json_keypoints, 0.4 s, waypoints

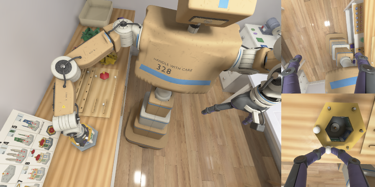R 439 -392 143, 0 0 -100, -98 -18 0, 10, tips 0 -13 146, 0 13 147. L 294 183 533, 0 0 -100, 0 -100 0, 126, tips 0 75 146, 0 -74 147. Base. Camera 540 -114 972, -50 -5 -86, -23 97 8
{"right": {"points": [438.7, -391.6, 263.1, 453.2, -389.1, 143.1, 423.9, -394.3, 143.1], "thumb": [0.0, -13.3, 145.9], "index": [0.0, 13.0, 146.6]}, "left": {"points": [294.4, 183.4, 653.0, 294.2, 110.4, 533.0, 294.1, 256.5, 533.1], "thumb": [0.0, 74.6, 146.0], "index": [0.0, -74.0, 146.6]}, "base": [0.0, 0.0, 0.000]}

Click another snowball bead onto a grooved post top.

{"right": {"points": [438.7, -391.7, 255.1, 448.4, -389.9, 135.1, 428.7, -393.5, 135.1], "thumb": [0.0, -0.8, 140.2], "index": [0.0, -6.1, 137.9]}, "left": {"points": [294.3, 183.4, 653.0, 294.3, 110.4, 533.0, 294.1, 256.5, 533.0]}, "base": [-0.3, -0.2, 0.000]}
